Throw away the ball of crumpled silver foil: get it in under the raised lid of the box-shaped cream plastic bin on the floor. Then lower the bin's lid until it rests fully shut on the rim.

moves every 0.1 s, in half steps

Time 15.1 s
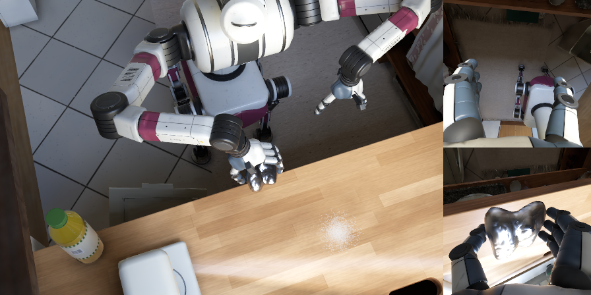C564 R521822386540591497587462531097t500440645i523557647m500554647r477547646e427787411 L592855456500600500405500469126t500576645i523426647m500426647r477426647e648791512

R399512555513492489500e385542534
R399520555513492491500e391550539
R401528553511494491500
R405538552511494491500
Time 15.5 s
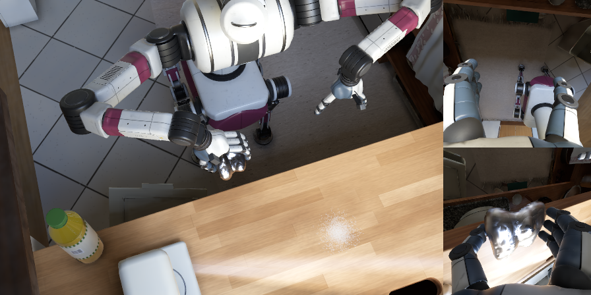C564 R501827398548588506582453531097t500440645i523557647m500554647r477547646e404797419 L592855456500600500405500469126t500576645i523426647m500426647r477426647e648791512

R409548550511494491500
R412558547511496493500
R416566545511496493500
R422572542511496493500
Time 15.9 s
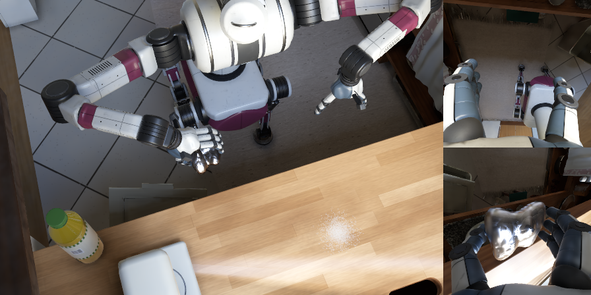C564 R483839408553584513578445530097t500440645i523557647m500554647r477547646e385808434 L592855456500600500405500469126t500576645i523426647m500426647r477426647e648791512

R426578540511496493500
R430582539510496495500
R434584541510498495500
R438586541510498495500
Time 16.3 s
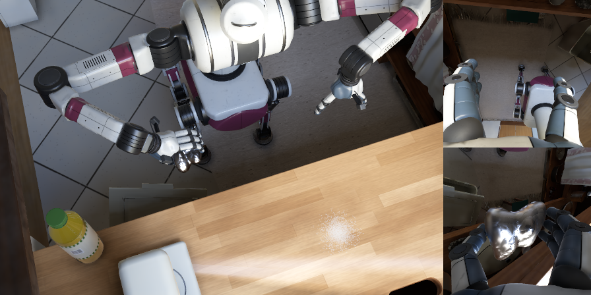C564 R468857416557580520575439528097t500440645i523557647m500554647r477547646e374817452 L592855456500600500405500469126t500576645i523426647m500426647r477426647e648791512

R442588540508498495500
R446590542508498495500
R448592544508498495500
R452592545508498495500
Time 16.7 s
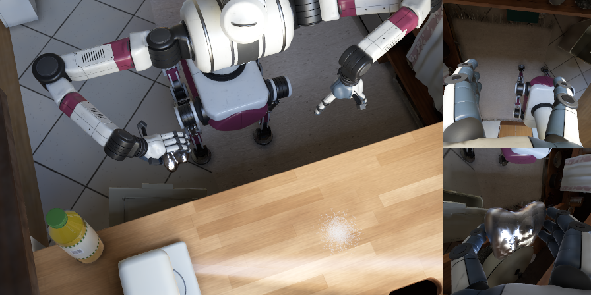C564 R457876425560576525571435525097t500440645i523557647m500554647r477547646e369821467 L592855456500600500405500469126t500576645i523426647m500426647r477426647e648791512

R455592547506498497500
R459592549506498497500
R461594548506498497500
R465594550506498497500
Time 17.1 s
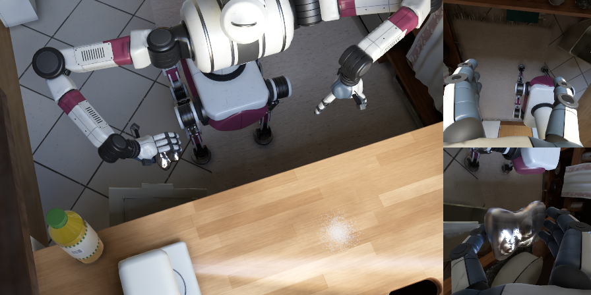C564 R448896436562572530569431523097t500440645i523557647m500554647r477547646e367822476 L592855456500600500405500469126t500576645i523426647m500426647r477426647e648791512

R467594552506498497500
R469594551
R471596553504500500500
R473596553504498502500
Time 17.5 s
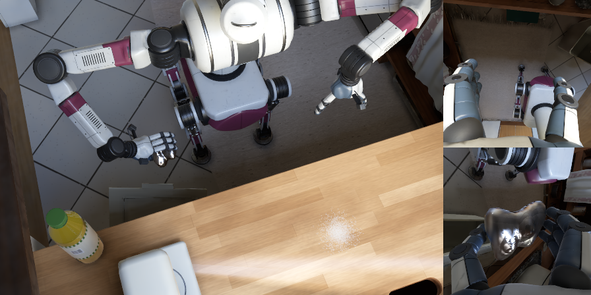C564 R442916447563570533567429521097t500440645i523557647m500554647r477547646e368822475 L592855456500600500405500469126t500576645i523426647m500426647r477426647e648791512

R475596553502498504500
R481598546501498508500
R484602540499498512500
R489606525496498519500
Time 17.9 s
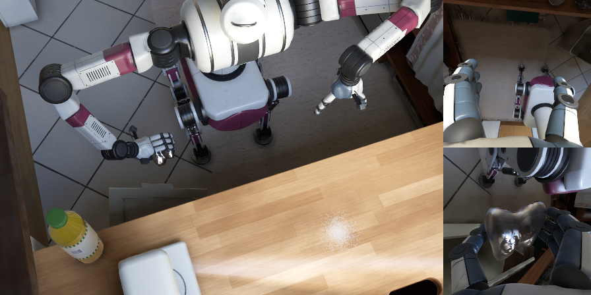C564 R438938457559573535571433522097t500440645i523557647m500554647r477547646e371825460 L592855456500600500405500469126t500576645i523426647m500426647r477426647e648791512

R495608513493498525500
R502598500483502528500e549540412
R507582491475506527500
R505560485468508519500
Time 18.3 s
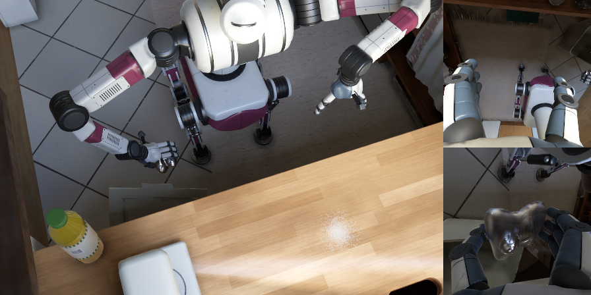C564 R439958456545586523582450528097t500440645i523557647m500554647r477547646e381833441 L592855456500600500405500469126t500576645i523426647m500426647r477426647e648791512

R498544482465510516500
R490532481467510511500
R486522479469510509500
R486514483476508504500e500514504
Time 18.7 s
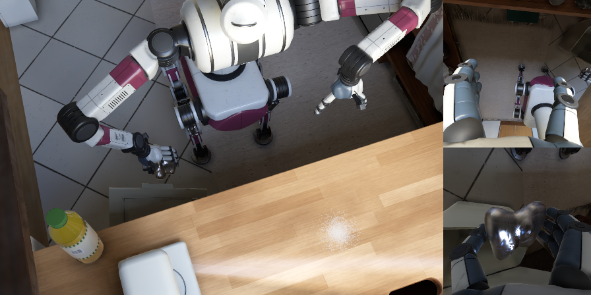C564 R437964452539592499587463532097t500440645i523557647m500554647r477547646e388837433 L592855456500600500405500469126t500576645i523426647m500426647r477426647e648791512

R490508485482506504500e495512511
R493506491490504503500e497506506
Re500502502
R500500500498500500500
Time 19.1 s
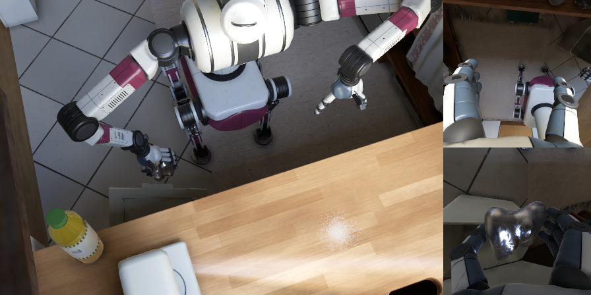C564 R435965450538592493588466532097t500440645i523557647m500554647r477547646e387839435 L592855456500600500405500469126t500576645i523426647m500426647r477426647e648791512

hold
hold
R493504489490504499500
R486508477480506500500
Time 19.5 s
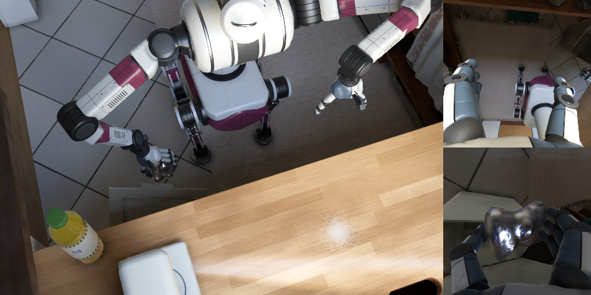C564 R434966448538592488589468532097t500440645i523557647m500554647r477547646e387839436 L592855456500600500405500469126t500576645i523426647m500426647r477426647e648791512

R479510472474508501500
R476512464468510501500
R472514461466512500500
R472514459466512500500
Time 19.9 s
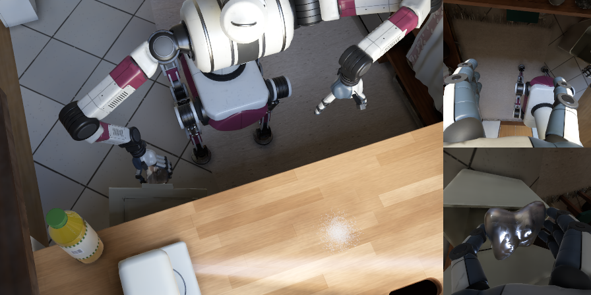C564 R429968440536586465591475532097t500440645i523557647m500554647r477547646e386844438 L592855456500600500405500469126t500576645i523426647m500426647r477426647e648791512

R471518455464510500500
R473520449464510498500
R474526444466510498500
R478530442468508499500
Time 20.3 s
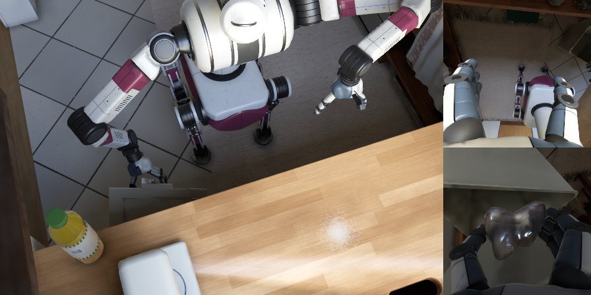C564 R424973428534574442593482531097t500440645i523557647m500554647r477547646e390853439 L592855456500600500405500469126t500576645i523426647m500426647r477426647e648791512

R482534442472508501500
R486538441474508501500
R490538445480506502500
R497536450484504502500
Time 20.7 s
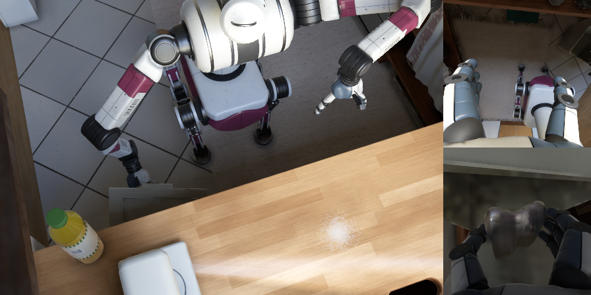C564 R421980416531563429594487530097t500440645i523557647m500554647r477547646e398865440 L592855456500600500405500469126t500576645i523426647m500426647r477426647e648791512

R498528460488504503500
R497522472492504503500
R498512484496502502500
hold
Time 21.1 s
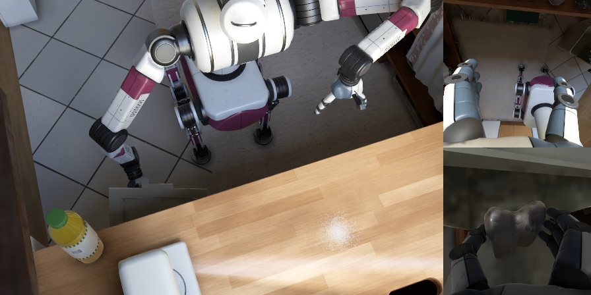C564 R421984411530560425595490530097t500440645i523557647m500554647r477547646e403871440 L592855456500600500405500469126t500576645i523426647m500426647r477426647e648791512

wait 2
Ri500499500m500499500r500497500
Rt500501500i500499500r500499500
Rt500499500i500501500m500501500r500501500
Rt500498500i500503500m500502500r500502500
Rt500497500i500504500m500504500r500504500
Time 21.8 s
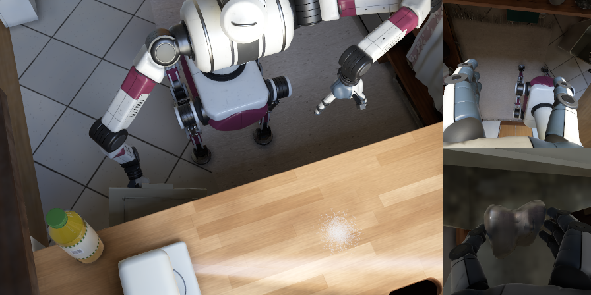C564 R421984411529560425595490529100t500438645i523559647m500556647r477548646e403871440 L592855456500600500405500469126t500576645i523426647m500426647r477426647e648791512

Rt500496500i500505500m500505500r500506500
Rt500489500i500512500m500512500r500518500
Rt500488500i500512500m500515500r500523500
Rt500491500i500509500m500512500
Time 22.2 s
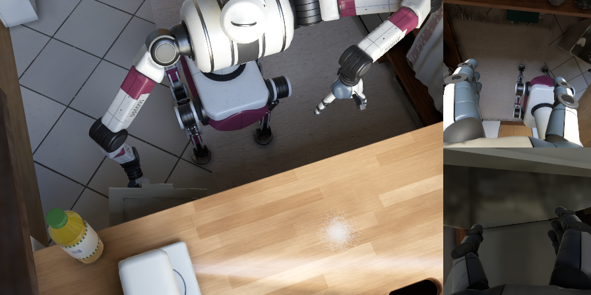C564 R421984411529560425595490529126t500427645i523572647m500570647r477569647e403871440 L592855456500600500405500469126t500576645i523426647m500426647r477426647e648791512

Ri500504500m500507500
Rm500502500
hold
hold
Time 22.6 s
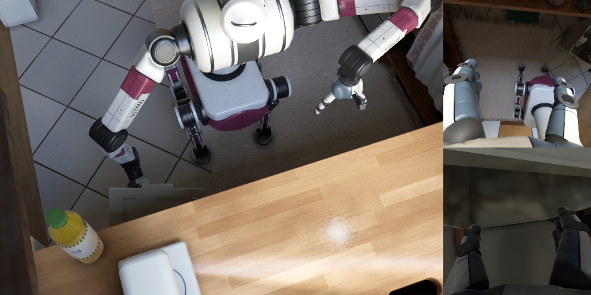C564 R421984411529560425595490529126t500425645i523574647m500574647r477574646e403871440 L592855456500600500405500469126t500576645i523426647m500426647r477426647e648791512

hold
hold
R502486516e483490506
R501470532
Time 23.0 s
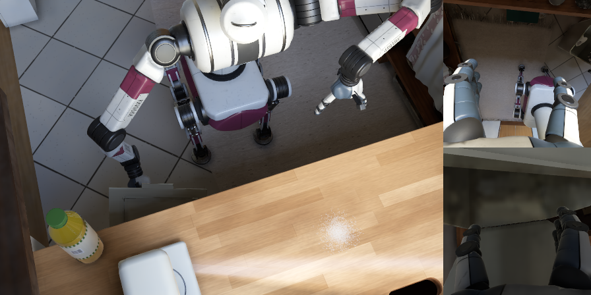C564 R421982413529560425595490529126t500424645i523574647m500574647r477574646e402870441 L592855456500600500405500469126t500576645i523426647m500426647r477426647e648791512

R502458542498498500500
R505454546
R505454548498498502500
R505450548
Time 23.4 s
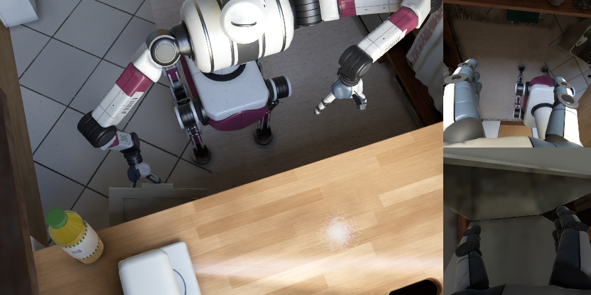C564 R422972423529560425595491530126t500424645i523574647m500574647r477574646e395863441 L592855456500600500405500469126t500576645i523426647m500426647r477426647e648791512

R508440554500496502500
R510430559500496504500
R512420555498496504500
R515412547496496504500e454444523
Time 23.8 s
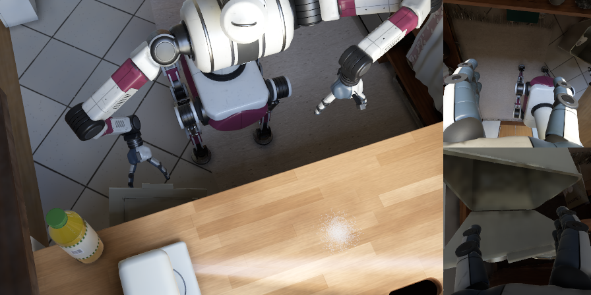C564 R424957434529561426595494532126t500424645i523574647m500574647r477574646e388854443 L592855456500600500405500469126t500576645i523426647m500426647r477426647e648791512

R519406526496494504500
R520404502495494507500
R521412468493492507500
R520426440493490507500
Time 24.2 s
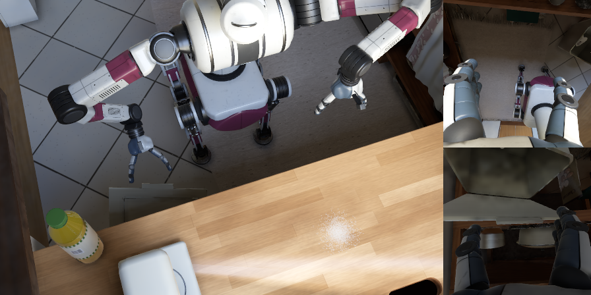C564 R428938432529560425593501536126t500424645i523574647m500574647r477574646e378838449 L592855456500600500405500469126t500576645i523426647m500426647r477426647e648791512

R518442418492488505500
R513456408494488505500
R506468403497488506500
R502478399497486508500
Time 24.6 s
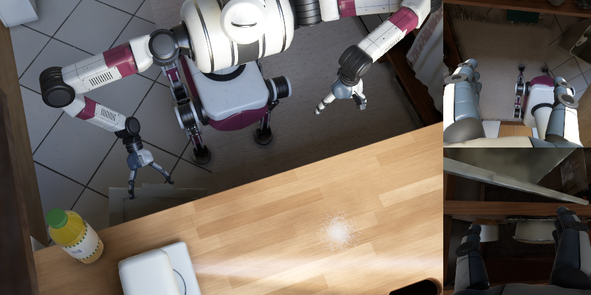C564 R430929413532559426590506544126t500424645i523574647m500574647r477574646e372826458 L592855456500600500405500469126t500576645i523426647m500426647r477426647e648791512

R497488398499486508500
R495496396501486510500
R491504396503486512500
R491514398503484514500
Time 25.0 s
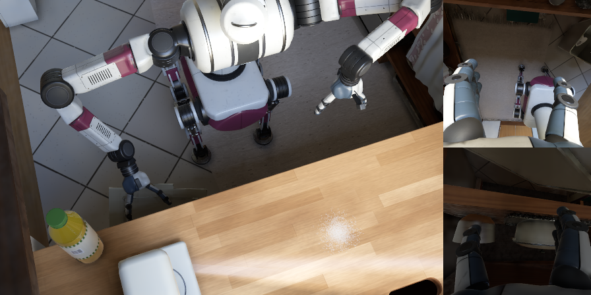C564 R429929391535562430583513554126t500424645i523574647m500574647r477574646e372826457 L592855456500600500405500469126t500576645i523426647m500426647r477426647e648791512

R491532408508484515500
R490550425510484519500
R492562459510486517500
R495566494508488515500
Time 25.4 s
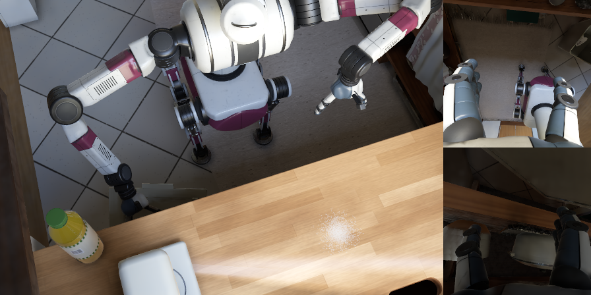C564 R428940378535571439575518564126t500424645i523574647m500574647r477574646e379829444 L592855456500600500405500469126t500576645i523426647m500426647r477426647e648791512

R498564524505492512500e521528474
R500556536503496508500
R501552544503498506500
R501550546503498506500
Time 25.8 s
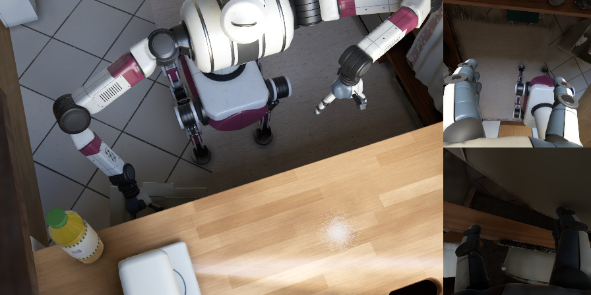C564 R428952386533574441571521567126t500424645i523573647m500574647r477574646e383835439 L592855456500600500405500469126t500576645i523426647m500426647r477426647e648791512

R501552548505496508500
R501552546505496508500
R502554540503496508500i500502499
R500556538503496508500
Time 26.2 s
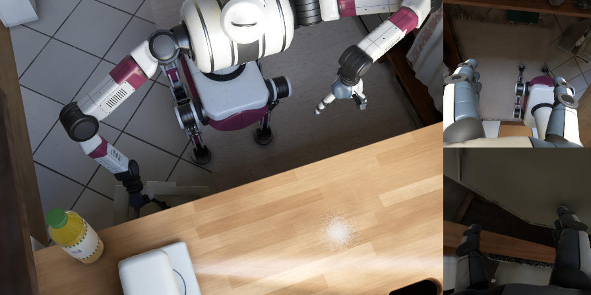C564 R428963395531577444568523570126t500424645i523573647m500574647r477574646e387841436 L592855456500600500405500469126t500576645i523426647m500426647r477426647e648791512

R499556532505496508500e523538490
R501552528505496508500e523538494
R502542522503496506500
R502530516501498506500i500501499
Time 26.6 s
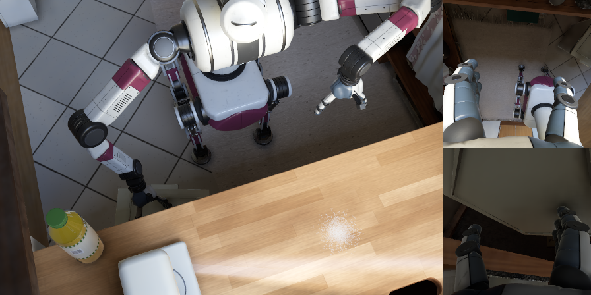C564 R428973401529579447565524572126t500424645i523574647m500574647r477574646e392849434 L592855456500600500405500469126t500576645i523426647m500426647r477426647e648791512

R499516508
hold
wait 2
Ri500499501
R500504500
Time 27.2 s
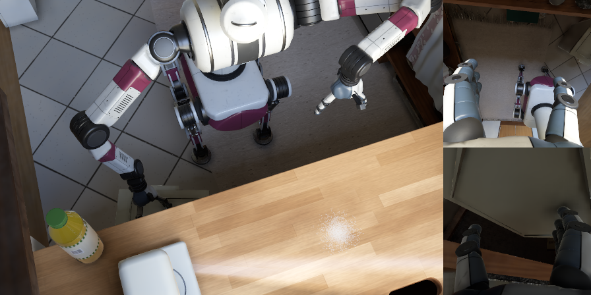C564 R428974401528580447565525572126t500424645i523575646m500574647r477574646e393850434 L592855456500600500405500469126t500576645i523426647m500426647r477426647e648791512

R500506500
R500508500
R500508500
R500508500
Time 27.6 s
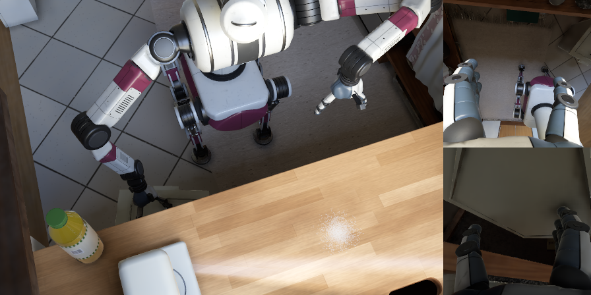C564 R428976401528580447565525572126t500424645i523575646m500574647r477574646e394852434 L592855456500600500405500469126t500576645i523426647m500426647r477426647e648791512

R500506500
R500506498i500499500
R500500500500500500500
Ri500498501
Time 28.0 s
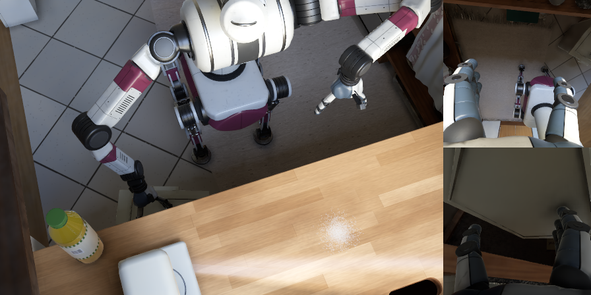C564 R428976401529580448565524572126t500424645i523574646m500574647r477574646e394852434 L592855456500600500405500469126t500576645i523426647m500426647r477426647e648791512

hold
Ri500500501
Ri500501500
hold
R500496498
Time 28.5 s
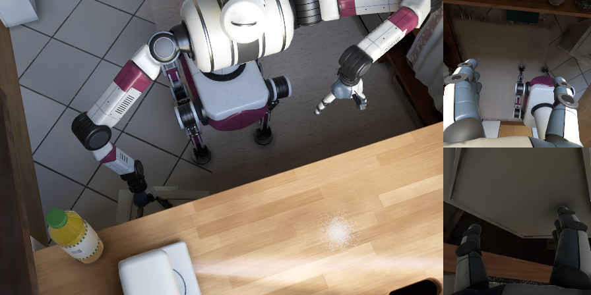C564 R428976401528580447565525572126t500424645i523574647m500574647r477574646e394852434 L592855456500600500405500469126t500576645i523426647m500426647r477426647e648791512

R500484498i500500499
R498464504
R496444517
R491428527
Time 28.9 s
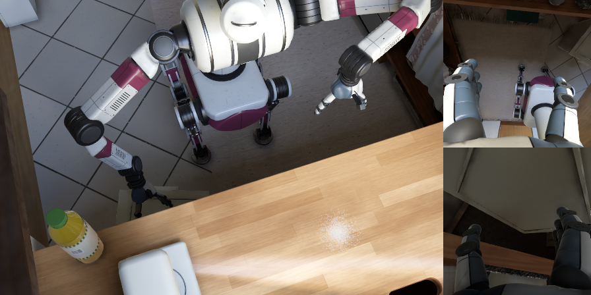C564 R427967403528580447565525572126t500424645i523574646m500574647r477574646e390846435 L592855456500600500405500469126t500576645i523426647m500426647r477426647e648791512

R488418541
R485420550
R483428554
R485444548
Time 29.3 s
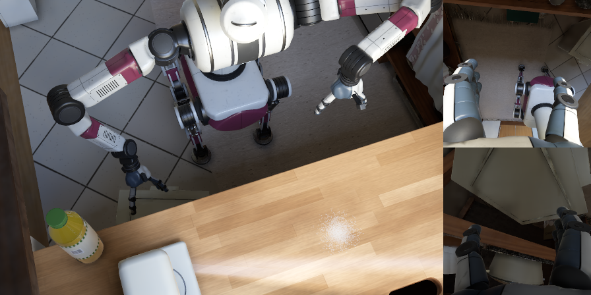C564 R424951414528580447565525572126t500424645i523574646m500574647r477574646e378832446 L592855456500600500405500469126t500576645i523426647m500426647r477426647e648791512

R490464535
R494482523
R497492510
hold
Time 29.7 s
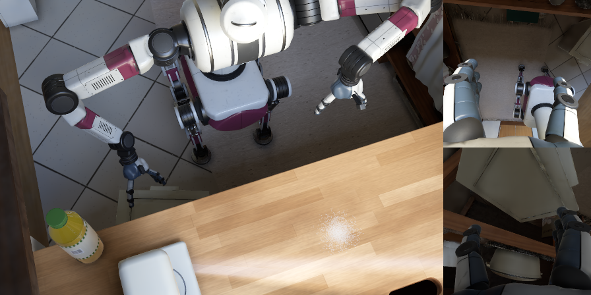C564 R423947418528580447565525572126t500424645i523574646m500574647r477574646e374828453 L592855456500600500405500469126t500576645i523426647m500426647r477426647e648791512

hold
hold
hold
hold
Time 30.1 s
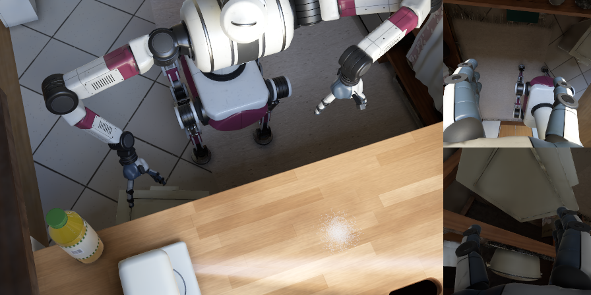C564 R423947418528580447565525572126t500424645i523574646m500574647r477574646e374828453 L592855456500600500405500469126t500576645i523426647m500426647r477426647e648791512

hold
hold
hold
hold
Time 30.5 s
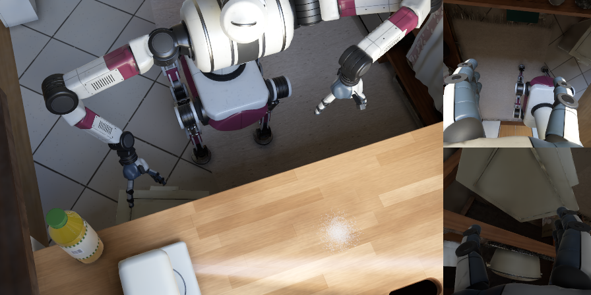C564 R423947418528580447565525572126t500424645i523574646m500574647r477574646e374828453 L592855456500600500405500469126t500576645i523426647m500426647r477426647e648791512

done
